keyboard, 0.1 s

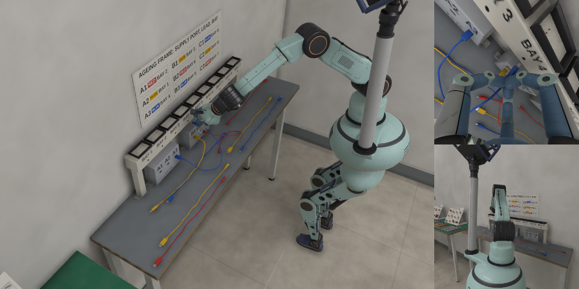R -78 1005 1177, -52 80 30, 23 -21 95, 0, tips 0 -9 132, 6 2 130, -5 6 134. Base. Camera 1178, 0 69 72, 100 0 0

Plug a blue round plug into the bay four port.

> a4 r1 w1 e1 l1 z4
